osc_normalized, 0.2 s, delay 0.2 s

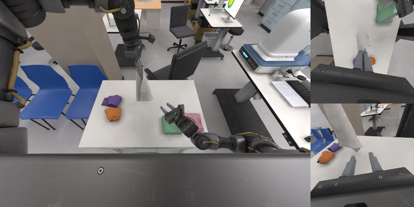R 460 -66 966, 80 50 -33, 52 -85 0, 39. L 571 81 1181, -1 -11 -99, -98 19 -1, 3. Base. Camera 119 -1 1542, 53 0 -85, 0 -100 0

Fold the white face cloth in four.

[-0.003, 0.003, -0.002, 0.000, 0.000, -0.047, 0.29, 0.002, -0.022, -0.001, -0.010, 0.015, 0.230, 0.98, 0.000, 0.000, 0.000]
